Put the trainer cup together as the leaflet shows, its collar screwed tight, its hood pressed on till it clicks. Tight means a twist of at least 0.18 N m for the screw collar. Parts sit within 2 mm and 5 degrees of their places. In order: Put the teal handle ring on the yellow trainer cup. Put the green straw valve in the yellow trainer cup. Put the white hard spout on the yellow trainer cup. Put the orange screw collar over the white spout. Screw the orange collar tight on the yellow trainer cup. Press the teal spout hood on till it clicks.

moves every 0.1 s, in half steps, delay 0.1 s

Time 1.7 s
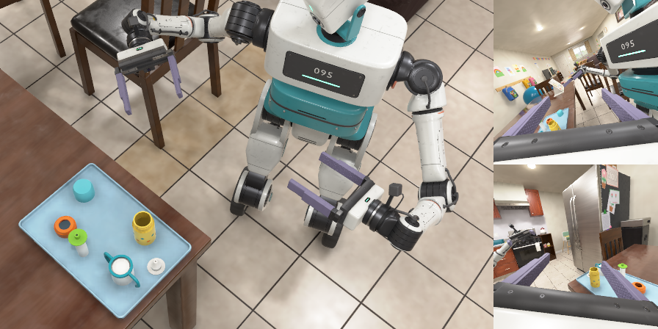C558 R462824489525507404407528478128e497860591 L555811437423507563562528573128e648848442

hold
R500494500 L500494500
R500480500e500482500 L500482500e500482500
R500468500e502466500 L500468500e500466502
R500468500e504462500 L500466500e500464502
R500478500e502476500 L500478500e500476502
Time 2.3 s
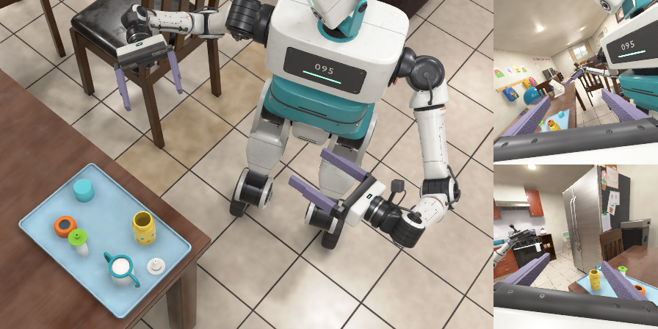C558 R462818489525507404407528478128e497854591 L555804437423507563562528573128e647842442

hold
hold
hold
hold
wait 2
R502500498
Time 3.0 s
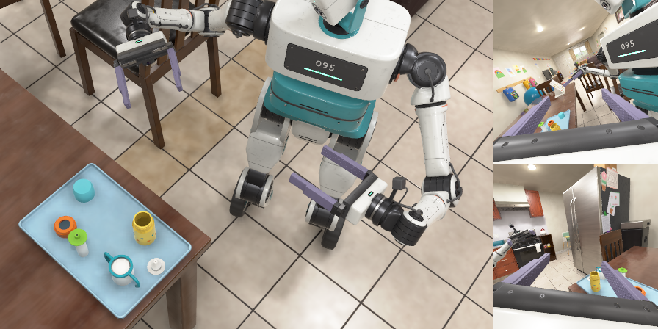C558 R462817489525507404407528478128e497853591 L555804437423507563562528573128e648841442

R507498491500496498500
R512496485500492498500e486506483
R516494478498490496500e483512476
R523492471498488496500e479512472
R531490467500486496500e472512467
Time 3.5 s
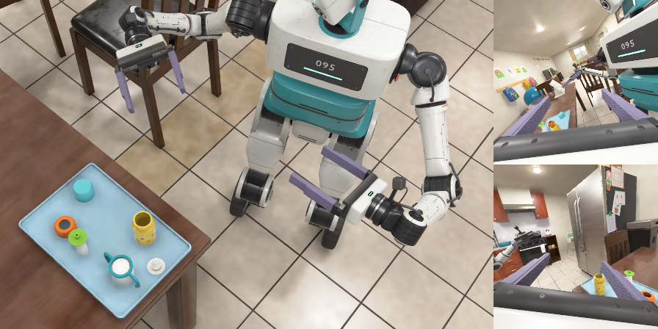C558 R466816484533505406409530470128e493854587 L555804437423507563562528573128e648841442

R536488462500484498500e467512459
R540484458500480498500e463510452
R546482457502478498500e458506446
R550482456502476500500e456504442
R556478456504476502500e453500439
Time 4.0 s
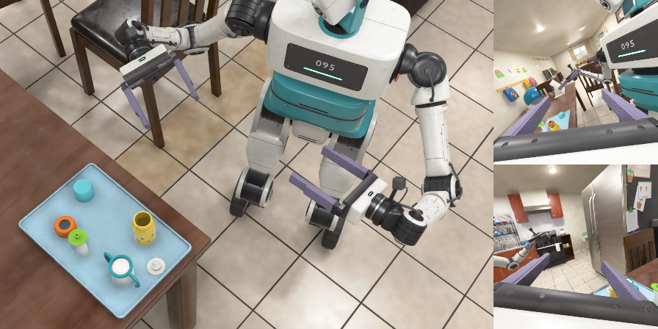C558 R477811473551505414418532453128e482857573 L555804437423507563562528573128e648841442

R558478458506476503500e449492435
R560480461509476507500e449486433
R558482464509478511500e448480431
R557482468511480513500e448472431
R553486470514482517500e449462435
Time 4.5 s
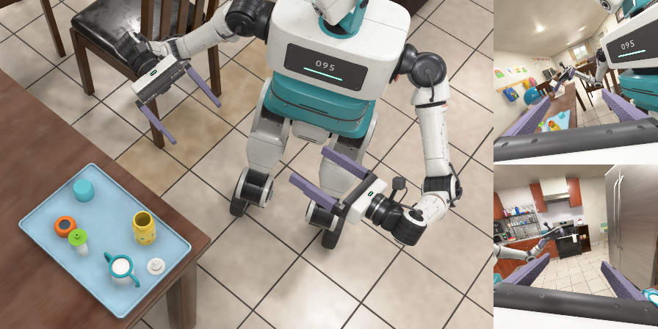C558 R493806462567517428427531439128e467852555 L555804437423507563562528573128e648841442

R548490475516484518500e449454439
R540494478516488520500e452450443
R532498480518494522500e456444448
R522500484519498524500e459438456
R511502487517502526500e462436464
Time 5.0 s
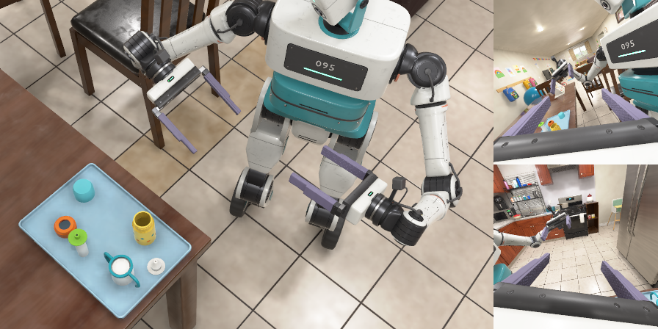C558 R504805455567545440426527438128e454837540 L555804437423507563562528573128e648841442

R499504488517508526500e465434472
R489504489517512524500e470432479
R479504490517516524500e474434487
R471502491514518523500e477434494
R463500496512520521500e480438504
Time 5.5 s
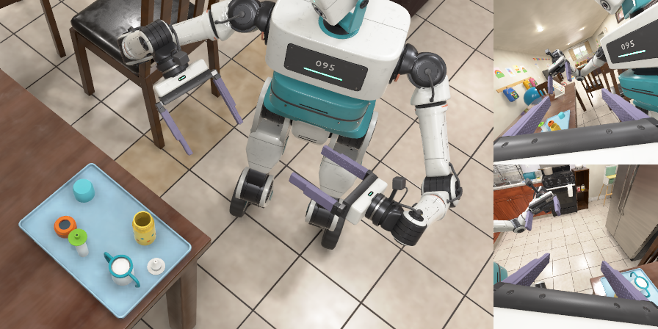C558 R500806452548566442415518451128e445818535 L555804437423507563562528573128e647841442

R458498499512524521500e483444508
R454496501510524519500e487446511
R452494501508524515500e490456515
R452494503507524513500e492462515
R454494505505524512500e494462519
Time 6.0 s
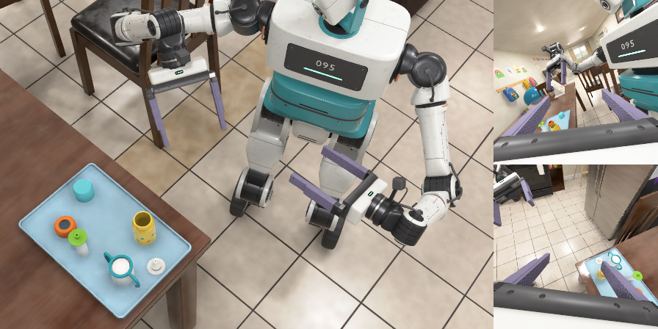C558 R487805453523578441404507473128e442805538 L555804437423507563562528573128e648841442

R456492507505522510500e496466517
R461492508503520508500e498472516
R465492508503518506500e498482514
R471494507503516506500e497484512
R476496505500512504500e499486512
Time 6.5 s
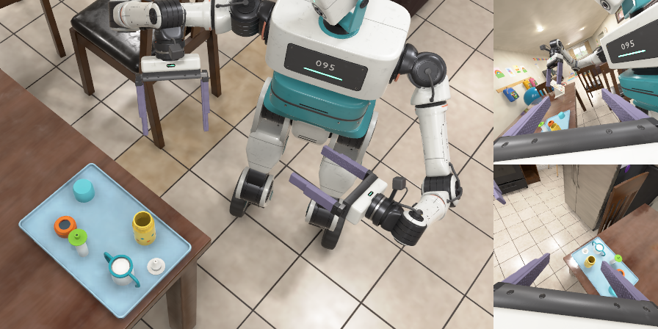C558 R477803455506581441400501492128e441798542 L555804437423507563562528573128e648841442

R484496504500508502500e499494508
R490498503e500496504
hold
hold
hold
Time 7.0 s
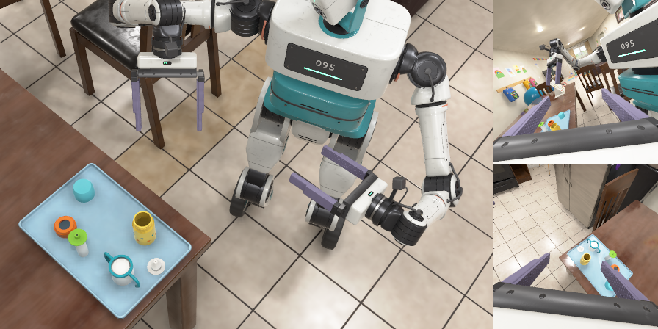C558 R474802456503581441400500495128e441796543 L555804437423507563562528573128e648841442

hold
L515500490503486492500
L532498478508470481500
L547496471511458475500
L553498468511454473500
L557498466511452471500
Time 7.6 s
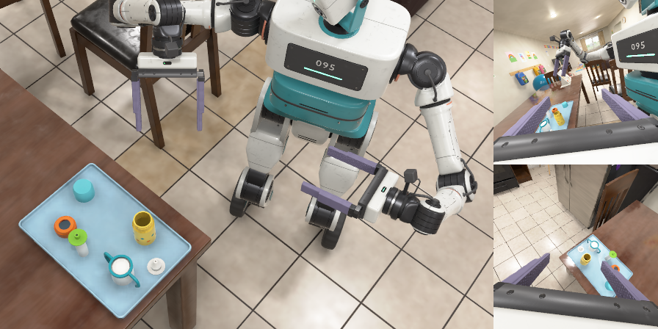C558 R474802456503581441400501495128e441796544 L562803432411516543546515588128e666837447

L559498466513452470500
R500500500500502502500 L559498466513452470500
L561500465511452471500
R500500500500500500500 L563500465511452471500
L563500467513450470500
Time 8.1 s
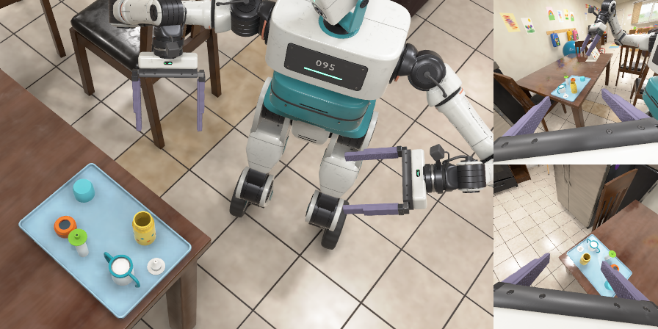C558 R474802456502581441400500496128e441796543 L580803421410543499498497600128e690820457

L565498467513450470500
L567498467511452471500
L569500468511452471500
L571500470513452470500
L571498470513450470500
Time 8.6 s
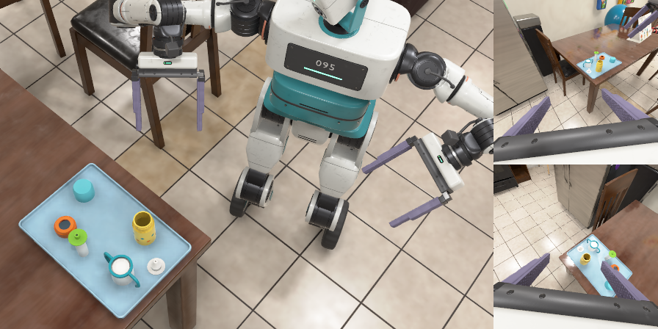C558 R474802456503581441400500496128e441796543 L597803413430565470455493589128e697803461

L567498471511452471500
L556500478509460475500
L543500485508470481500
L523500493
L506500497502496496500
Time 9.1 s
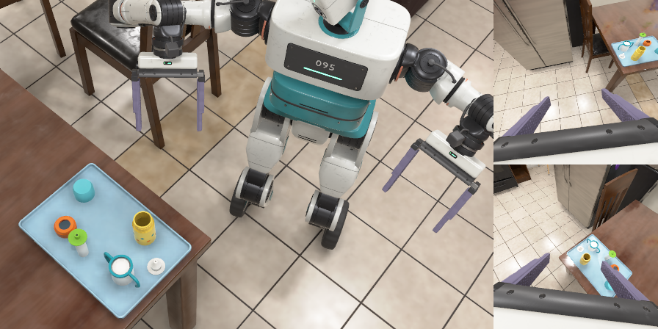C558 R474802456503581441400500496128e441796543 L612802407461581456425500566128e691800452

hold
R500500500
hold
L500500502
hold
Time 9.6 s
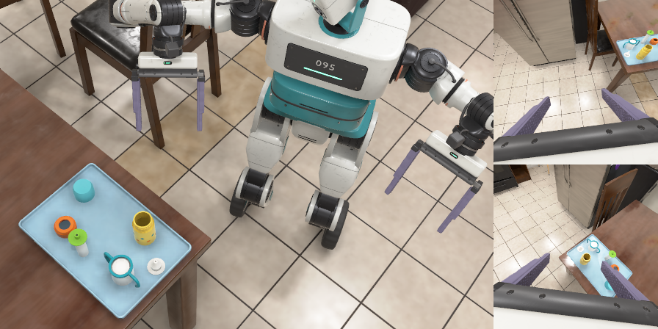C558 R474802456503581441400500496128e441796543 L612802407462581456425500566128e690800451

L500500500
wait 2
B502500497
B509500487
B518500473
R496502498 L496502496 B528499459
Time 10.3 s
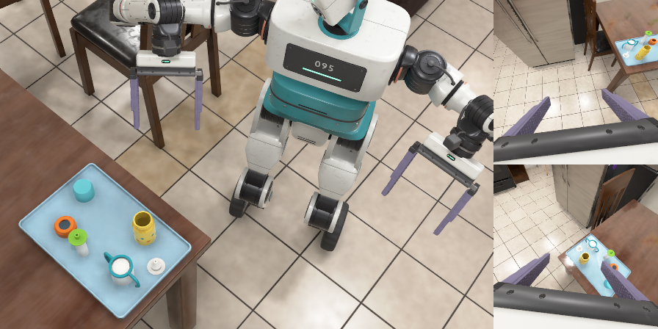C558 R468802457499581441400500501128e440796545 L603802400459581458429500570128e685800443

B536498448
B542498439
R498502500 L498500498 B546497432
B548497428
L498500500500502500500 B548497428
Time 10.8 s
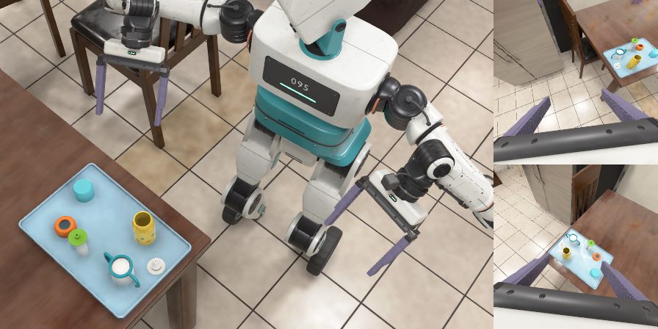C558 R444802464486581443403500523128e437796558 L563802379451581468446500584128e650800400

B547497430
B544497435
B539497443
B531498453
B523499465
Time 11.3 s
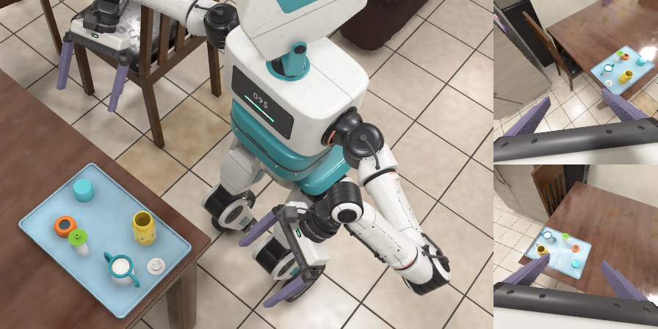C558 R419803478473581448411500546128e436796570 L514802366445581482469500595128e606800367

R504498500 L504498502 B514500479
L504498500500498502500 B505500492
L504500500
R502498500
hold
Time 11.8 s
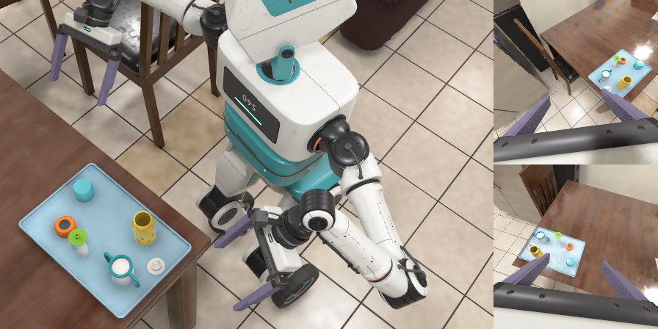C558 R418802480471581449413500549128e436796572 L510802366444581483471500596128e600800363

hold
hold
hold
L479522510500504498497
L456544521500508498493
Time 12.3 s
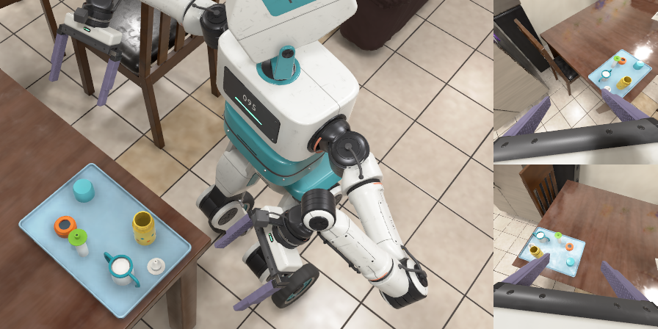C558 R418802480471581449413500549128e435796572 L508804367444581483472500596128e598801363

L439560531500512498500
L431568536500514498488
L429572536502516496500
L429570536502516496496
L429570536500514498500
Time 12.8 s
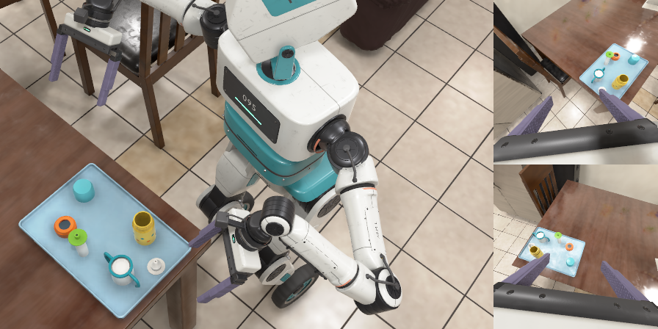C558 R418802480471581449413500549128e435796572 L490822376445583491485500599112e585810362

L429570536500514498496
L427570536500514498500
L427572536500514498496
L429572536500514496500
L429570536500514496495
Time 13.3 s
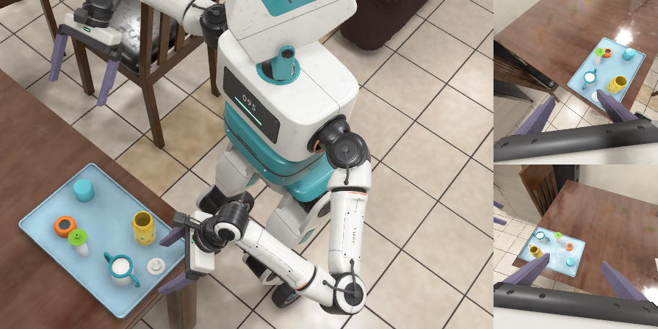C558 R418802480471581449413500549128e435796572 L468844388448585499500501600099e568820364

L429570536502514498500
L429570534502514498496
L431570534500514498500
L433568533500514498500
L443556528500512500500
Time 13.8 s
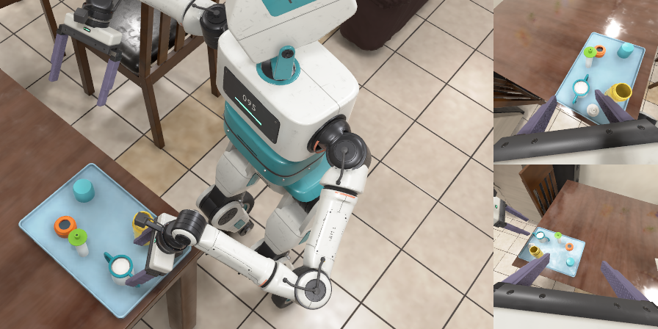C558 R418802480471581449413500549128e435796572 L451862397451587506512500599095e552827372

L458542519500508500500
L479522508500504500500
L494506503500502500497
L500498498500500500497
L500498498
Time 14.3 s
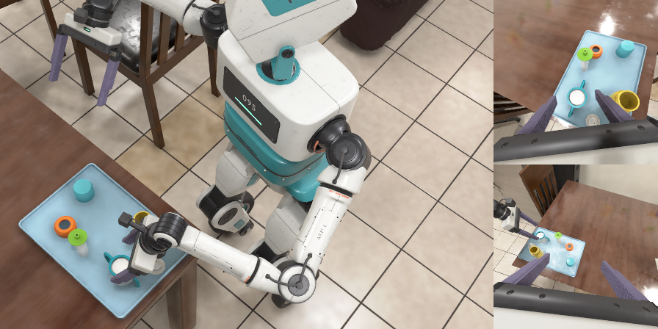C558 R418802480471581449413500549128e435796572 L445867400452587508516500599092e548829374

hold
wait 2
L492522503500500500490
L484544504500500500487
L487548505
L492540503
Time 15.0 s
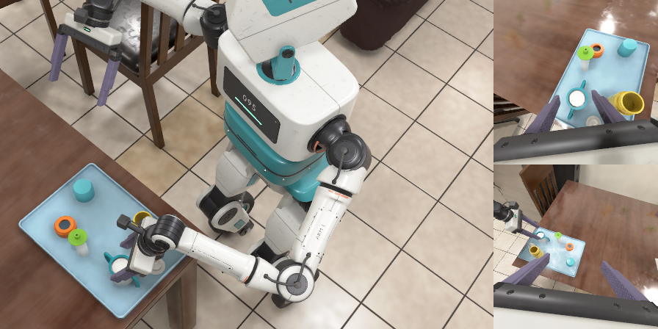C558 R418802480471581449413500549128e435796572 L443873400452587508516500599079e547832376

L498534500
L500530500
L500518500
L500506500
hold
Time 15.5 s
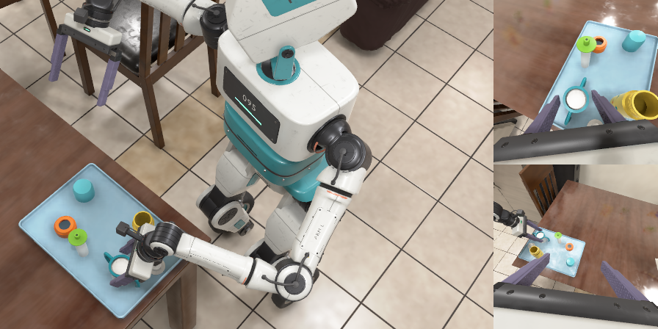C558 R418802480471581449413500549128e435796572 L443881400452587508516500599079e547834377

L500500500500500500476
hold
hold
hold
hold
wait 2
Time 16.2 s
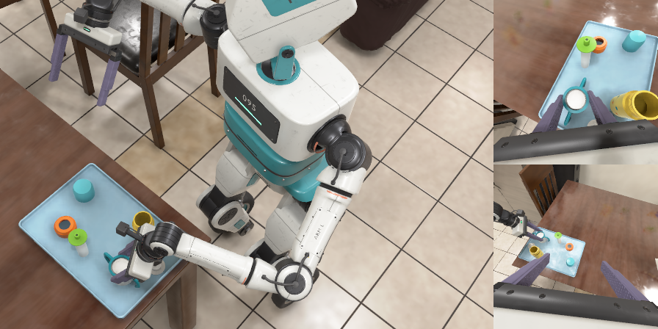C558 R418802480471581449413500549128e435796572 L443881400452587508516500599059e547834377

L500500500500500500493
L500500500500500500504
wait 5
L500472500
L500442500
L502424504500498500500
L505420513500494500500
L514432537500486500500
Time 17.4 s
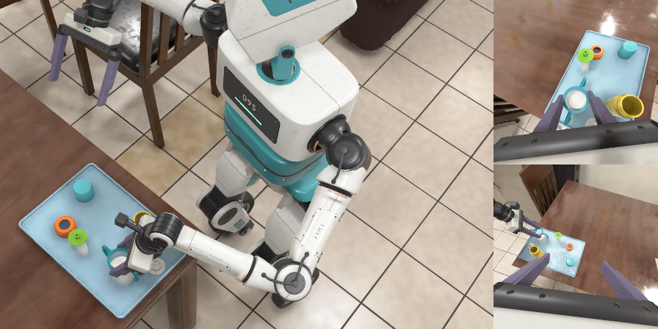C558 R418802480471581449413500549128e435796572 L443866402451587507514500599059e545829375

L525452562500476500500
L530464575500470500500
L533470581500468500500
L533472579500468498500
L530478571500470498500e448484526
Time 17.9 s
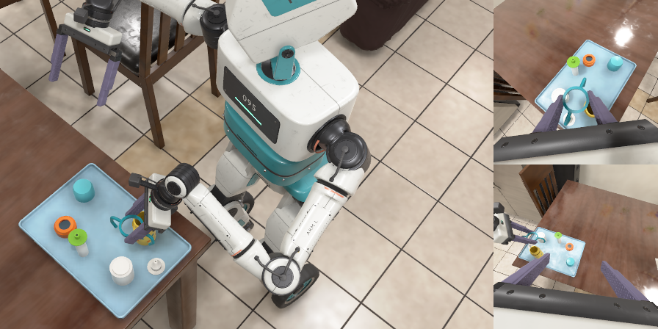C558 R418802480471581449413500549128e435796572 L452855421451587493487500599059e536828380

L521506550500478500500e469486515
L511536525502490500500e494498505
L503550510e509500493
L500548502e513504493
L500528500500500500500
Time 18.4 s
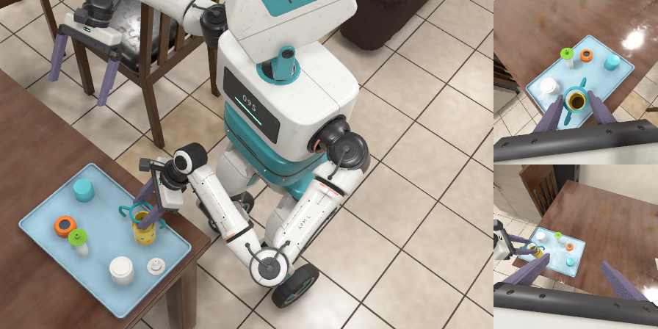C558 R418802480471581449413500549128e435796572 L455864428452587489477500597059e534827381

hold
hold
hold
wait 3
L500514500
L500530500
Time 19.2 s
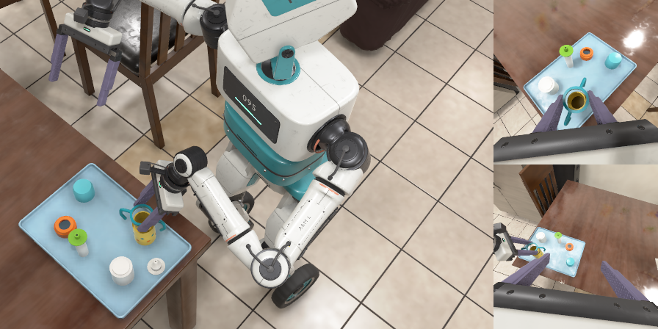C558 R418802480471581449413500549128e435796572 L455865428452587489477500597059e535827381

L500530500
L502524500
L500520500
L500522500
L502522500
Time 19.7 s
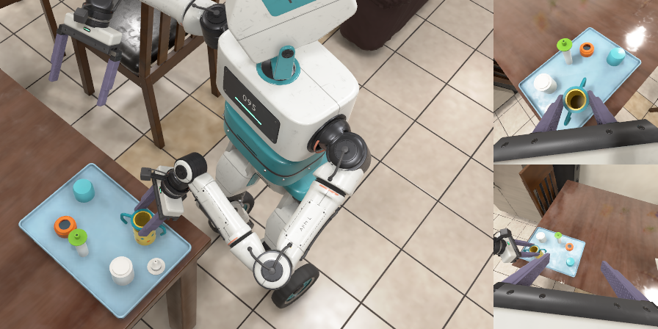C558 R418802480471581449413500549128e435796572 L455873428452587489477500597059e537831382

L500520500
hold
L500504500
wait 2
L500500500500500500518
hold
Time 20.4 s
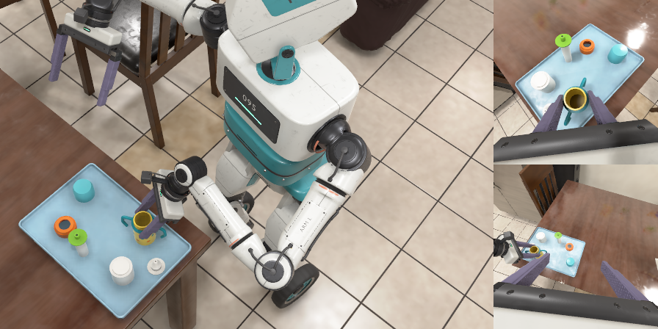C558 R418802480471581449413500549128e435796572 L455875428452587489477500597059e537832382

hold
hold
hold
hold
L500472500
L498444500
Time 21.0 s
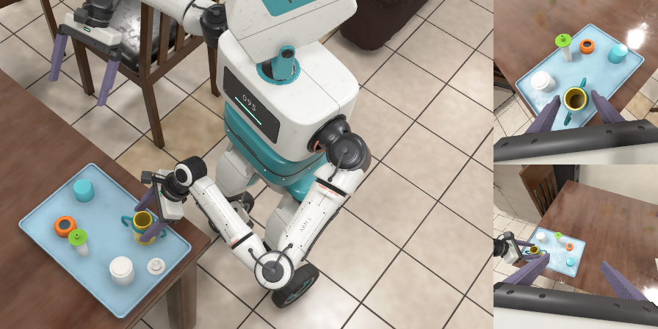C558 R418802480471581449413500549128e435796572 L455873428452587489477500597077e537831382

L487432495500502500500
L473434491500504500494
L448452479500504502500
L422474470500506502489
L412484467498506502500
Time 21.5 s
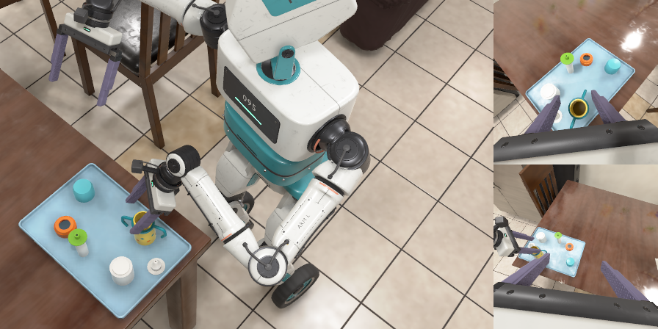C558 R418802480471581449413500549128e435796572 L444858424451586490480500598067e530822382

L410486467498506502495
L410484467500506504500
L414484467500506504500
L431488473498504504500
L450492481498504504500
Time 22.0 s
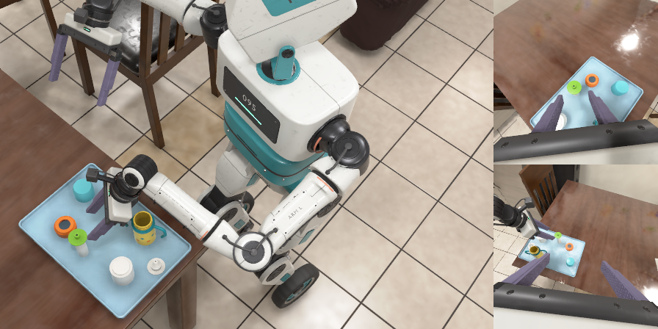C558 R418802480471581449413500549128e435796572 L422855417449586493485500599062e520815389

L475496491
L492498497500500502497
hold
L500500500
hold
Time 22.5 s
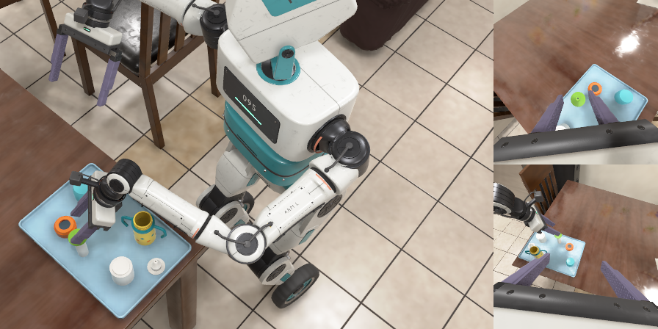C558 R418802480471581449413500549128e435796572 L417854415448585493486500599059e519815390

hold
hold
L494522501500500500484
L488544501500500500473
L486548503
L490542501
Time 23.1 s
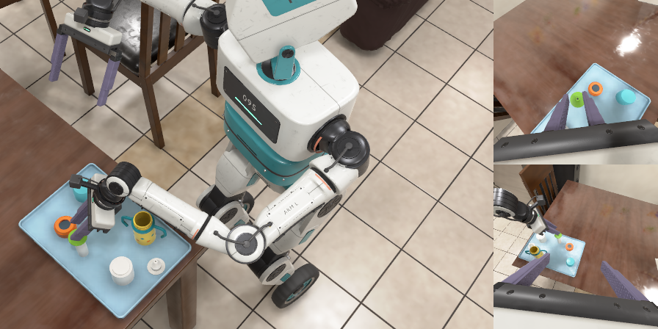C558 R418802480471581449413500549128e435796572 L415861415448585493486500599032e519817392

L494536501
L498528500
L500516500
hold
hold
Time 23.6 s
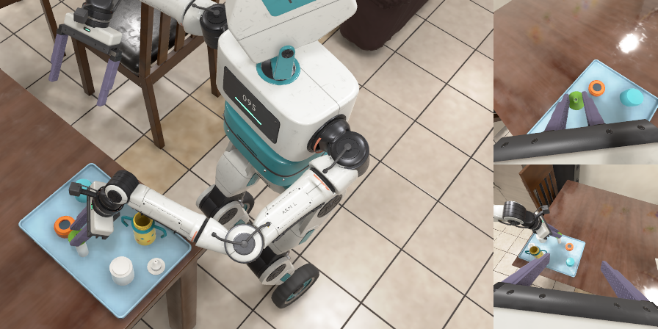C558 R418802480471581449413500549128e435796572 L415867416448585493486500599032e519820393

L500502500500500500477
hold
hold
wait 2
L500502500500500500495
hold
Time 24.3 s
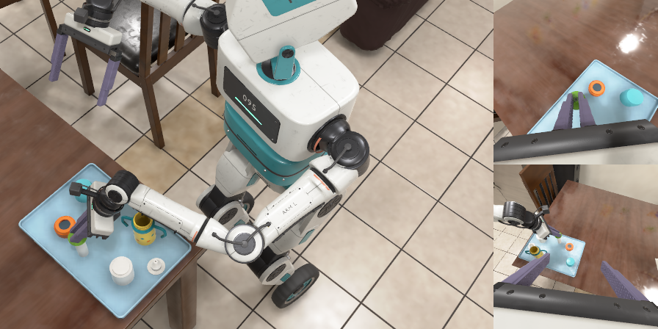C558 R418802480471581449413500549128e435796572 L415867416448585493486500599013e519820393

L500502500500500500495
L500502500500500500504
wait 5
L500470500
L500434500
L500406500
L500398502
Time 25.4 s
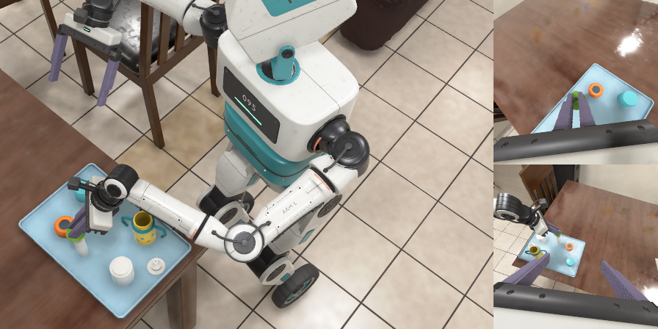C558 R418802480471581449413500549128e435796572 L415852415448585493486500599013e518814392

L506402503
L521416508
L546446515500502498500
L571476525500504498500
L590498529500504500500e538524464
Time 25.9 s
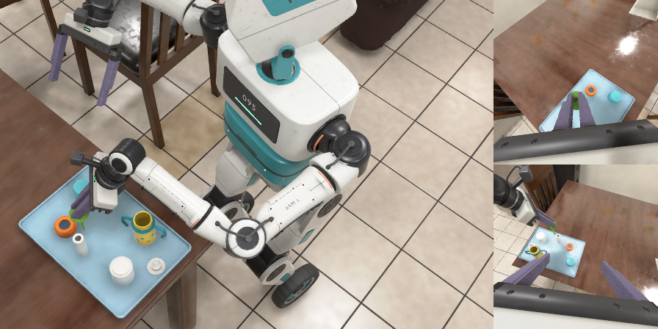C558 R418802480472581449413500549128e435796572 L427836420447585493488500599013e519807387

L600510534500506500500e543532465
L602516535502506498500
L598516534502504496500
L584514529500504496500
L563510521
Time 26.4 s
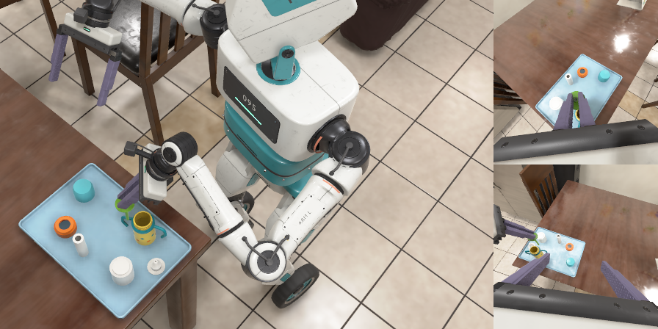C558 R418802480472581449413500549128e435796572 L452839428447585496493501600013e530814378

L534508512
hold
hold
hold
hold
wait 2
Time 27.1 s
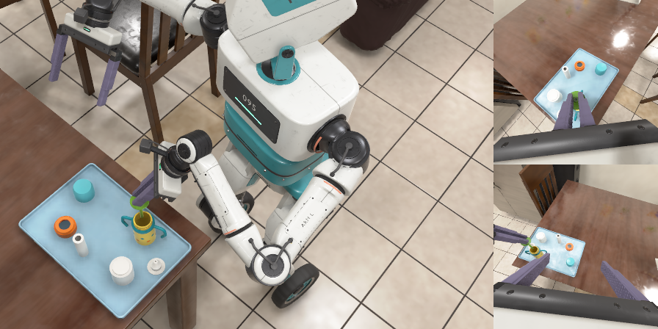C558 R418802480471581449413500549128e435796572 L455840429448585496493500600013e531814378

L500522500
L502546500
L502558500
L500560500
L500560500
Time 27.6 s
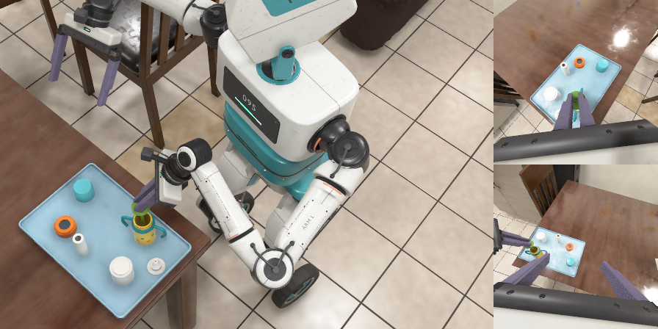C558 R418802480471581449413500549128e435796572 L455851429448585496493500600013e535821378

L500558500
L500548500
L502536500
L502526500
L500518500
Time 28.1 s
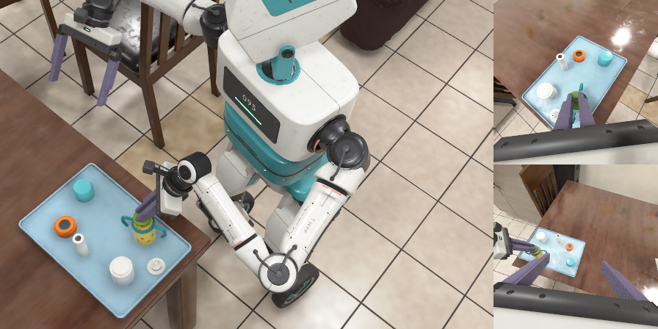C558 R418802480471581449413500549128e435796572 L455863428448585496493500600013e539827378

L500510500
hold
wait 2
L500500500500500500517
hold
hold
